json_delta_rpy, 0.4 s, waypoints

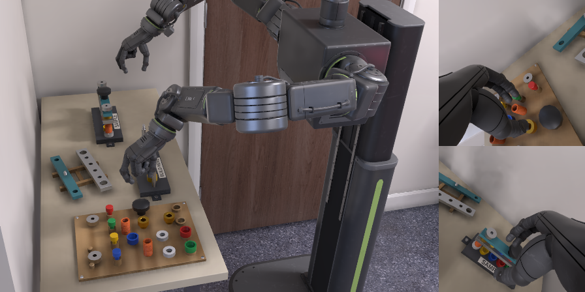R 494 -310 215, 0 0 -100, 100 0 0, 40, tips 13 13 104, 20 66 105, 5 66 105, -9 34 55, -18 32 50. L 540 95 120, -1 5 -100, -98 -18 0, 34, tips 12 -16 104, 20 -63 106, 6 -63 105, -8 -33 55, -18 -33 50. Base. Camera 666 1125 856, -25 -81 -53, -96 27 4

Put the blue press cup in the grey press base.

{"right": {"position": {"x": 0.0, "y": -0.2, "z": -0.3}, "thumb": {"thumb_x": 0.1, "thumb_y": -0.3, "thumb_z": 0.0}, "index": {"index_x": 0.0, "index_y": 0.2, "index_z": 0.0}, "middle": {"middle_x": 0.0, "middle_y": 0.2, "middle_z": 0.0}, "ring": {"ring_x": -0.3, "ring_y": 0.1, "ring_z": 0.0}, "little": {"little_x": 0.6, "little_y": 0.0, "little_z": 0.5}}, "left": {"position": {"x": 19.3, "y": 53.0, "z": -23.4}, "rotation": {"roll": -1.1, "pitch": -0.4, "yaw": 27.6}, "grip": 0.43, "thumb": {"thumb_x": 0.1, "thumb_y": 0.1, "thumb_z": 0.0}, "index": {"index_x": 0.0, "index_y": 0.5, "index_z": -0.1}, "middle": {"middle_x": 0.0, "middle_y": -0.1, "middle_z": 0.0}, "ring": {"ring_x": 0.0, "ring_y": 0.0, "ring_z": -0.8}, "little": {"little_x": 0.2, "little_y": 0.0, "little_z": 0.2}}, "base": {"forward": 0.0, "left": 0.1, "turn_left": 0.0}}
